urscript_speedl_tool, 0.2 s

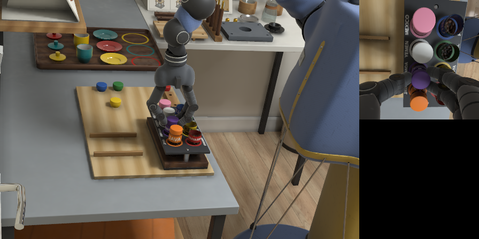R 90 842 1484, 7 100 1, 97 -7 22, 23, tips 0 -23 175, 15 22 177, -15 23 177. Base. Camera 960, 7 49 87, 99 -13 0

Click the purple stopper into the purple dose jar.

speedl(in_tool([-0.003, -0.002, -0.033, 0.00, 0.00, 0.00]), a=5)
rq_move(239)
set_thumb([0.000, -0.080, 0.029])
set_index([0.000, 0.074, 0.023])
set_middle([0.000, 0.064, 0.020])
set_base([0.000, 0.000, 0.00])
